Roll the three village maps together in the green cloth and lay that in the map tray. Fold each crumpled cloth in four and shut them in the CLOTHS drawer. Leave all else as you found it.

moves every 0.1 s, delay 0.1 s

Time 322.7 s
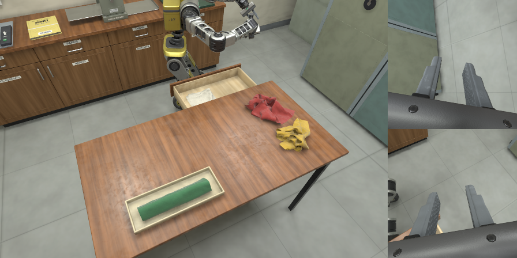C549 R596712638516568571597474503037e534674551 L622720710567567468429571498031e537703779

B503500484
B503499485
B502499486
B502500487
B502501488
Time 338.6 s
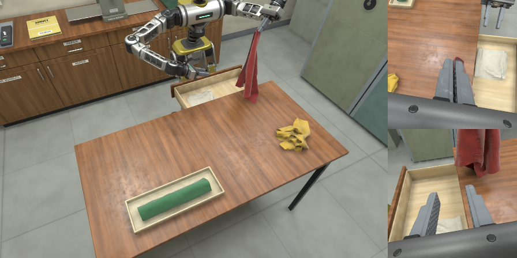C549 R521712535586536536541490410037e417683561 L582652541445571456458522588002e614665616

R498500498505499494500 L488478518504500507500
R498500498505499494500 L488479518504500507500e502489504
R498499497505500494500 L488480517503501506500
R498499498505500495500 L488481517503501506500
R498500498505499496500 L488482516503501505500e501492504
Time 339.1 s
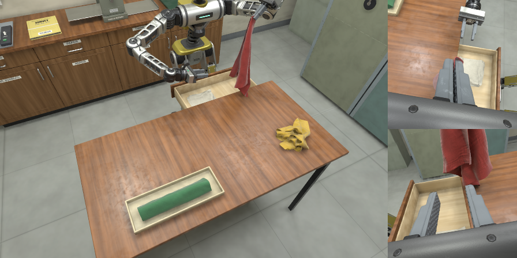C549 R520712534589521540542495409037e418687560 L576640551437567461456511589002e614660617

R499500498505499496500 L490484515503500505500e503491506
R499500498504499496500 L491486514503500505500e503492506
R499500499503499497500 L492487512503501504500
R499500499503500498500 L494489510502501503500
R499500500502500498500 L495492507501500503500
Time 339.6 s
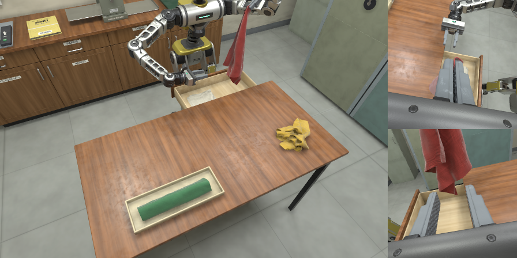C549 R519711533590512543543499410037e420690560 L570631559430563465457502590002e615655620

L497496504
R500500499
L500500500
hold
hold
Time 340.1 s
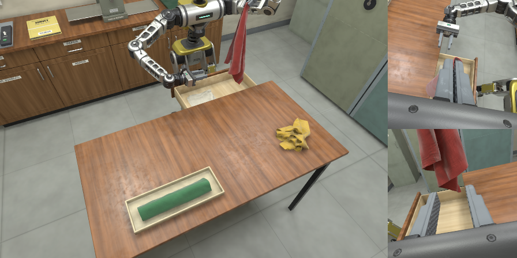C549 R518712533590509543543500410037e420691560 L569629561429561465457500590002e615655620

hold
R500500501
hold
hold
hold
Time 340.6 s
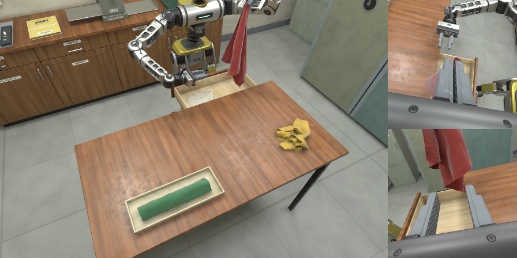C549 R518711533590509543543500410037e420691560 L569629561429561466457500590002e615655620

hold
hold
hold
hold
hold
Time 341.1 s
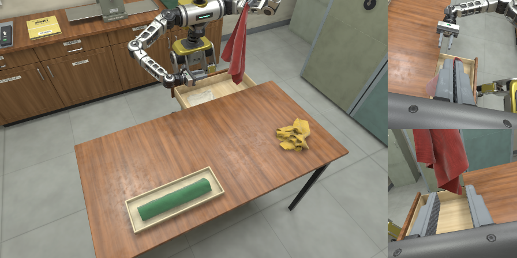C549 R518712533590509543543500410037e420691560 L569629561429561466457500590002e615655620

hold
hold
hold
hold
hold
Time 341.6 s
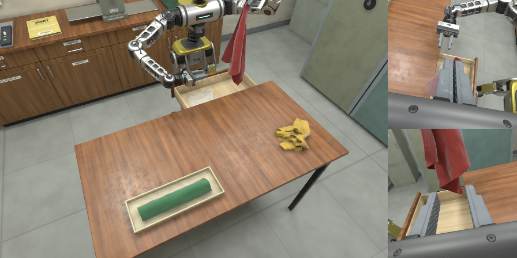C549 R518712533590509543543500410037e420691560 L569629561429561466457500590002e615655620

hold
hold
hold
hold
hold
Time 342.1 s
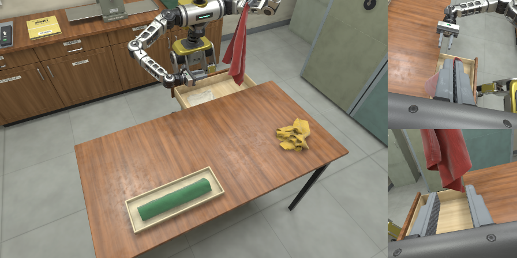C549 R518712533590509543543500410037e420691560 L569629561429561466457500590002e615655620

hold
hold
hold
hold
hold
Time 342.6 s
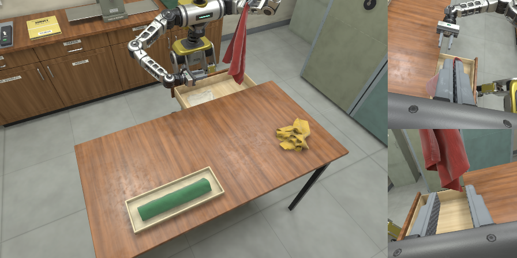C549 R518712533590509543543500410037e420691560 L569629561429561466457500590002e615655620

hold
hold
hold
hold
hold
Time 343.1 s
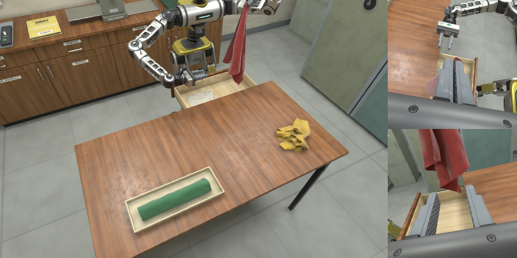C549 R518712533590509543543500410037e420691560 L569629561429561466457500590002e615655620

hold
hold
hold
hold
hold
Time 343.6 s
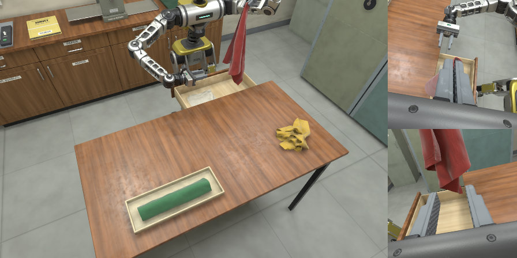C549 R518712533590509543543500410037e420691560 L569629561429561466457500590002e615655620

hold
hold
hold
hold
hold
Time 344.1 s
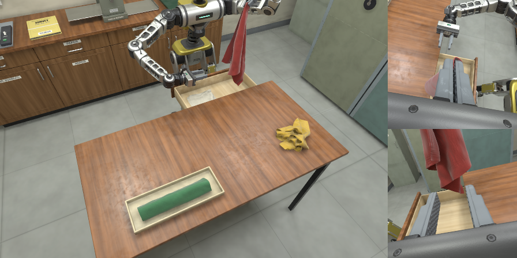C549 R518712533590509543543500410037e420691560 L569629561429561466457500590002e615655620

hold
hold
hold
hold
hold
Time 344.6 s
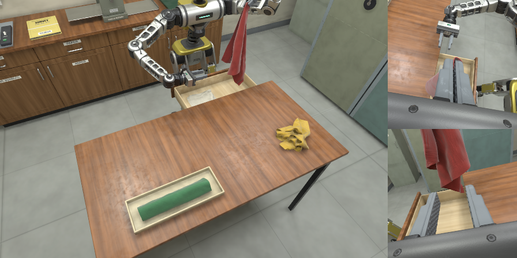C549 R518712533590509543543500410037e420691560 L569629561429561466457500590002e615655620

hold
R504500507501503497500
R509500514502507494500
R512499519502510491500
R514498522502512489500e486505513
R516499525502513489500
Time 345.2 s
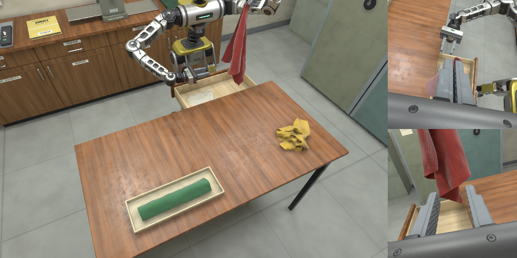C549 R523711539595498532532498405037e416693563 L569629561429561466457500590002e615655620

R516499526502514488500
R516498526502514488500
R515499525502513489500
R514499524502512489500
R512499522502511490500
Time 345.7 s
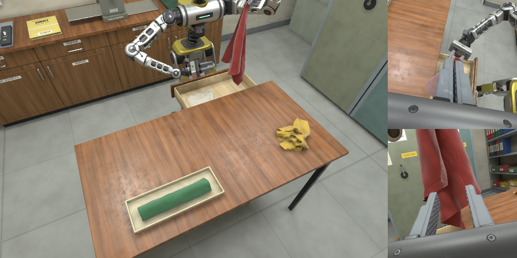C549 R531711554597477507507498400037e412702571 L569629561429561466457500590002e615655620

R510499517501510492500e505535522
R507499512501507494500e505532522
R503500507501504497500
hold
hold
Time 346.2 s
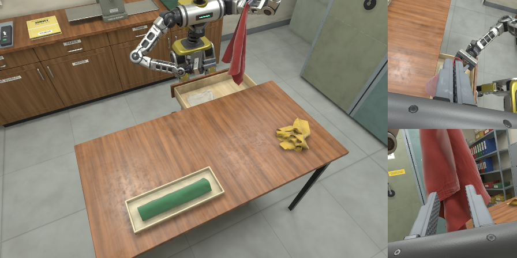C549 R535710561594466493493500400037e414718581 L569629561429561466457500590002e615655620

hold
hold
hold
hold
hold
R508497499
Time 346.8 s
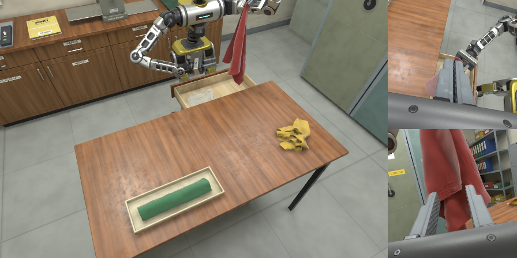C549 R535710561594466493493500400037e414718581 L569629561429561466457500590002e615655620

R516494497500500500497e514513498
R521492496e520517498
R523491496e522516497
R520492497e520513497
R515494497e516509497
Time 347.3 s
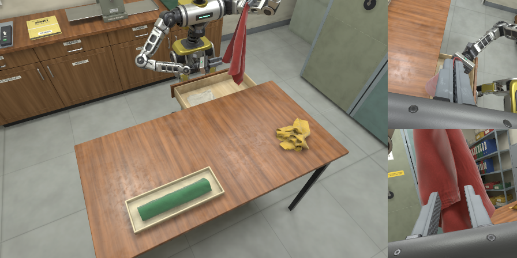C549 R545706559594466494493500400034e422724580 L569629561429561466457500590002e615655620

R509497498e509505499
R503499500
hold
R499500500500500500466
hold
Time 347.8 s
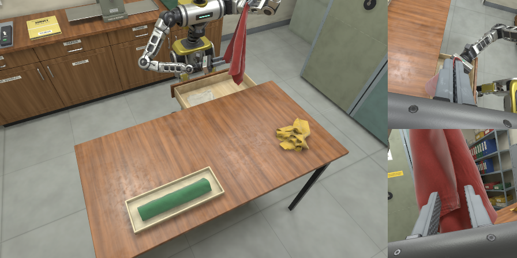C549 R548705558594466493493500400034e427727579 L569629561429561466457500590002e615655620

R500500500
hold
hold
hold
hold
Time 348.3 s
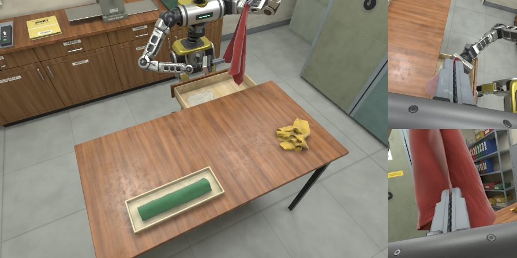C549 R548705558594466493493501400002e427727579 L569629561429561466457500590002e615655620

hold
hold
hold
hold
hold
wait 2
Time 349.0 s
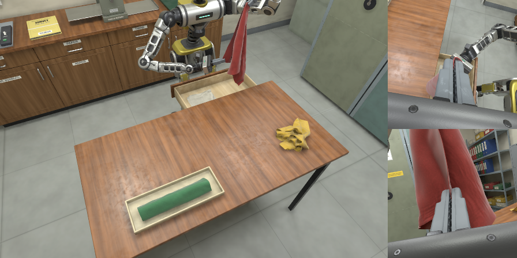C549 R548705558594466493493501400002e427727579 L569629561429561466457500590002e615655620

hold
hold
hold
R496497496499499503500 L503501500501500499500
R492495492498498506500 L507502501
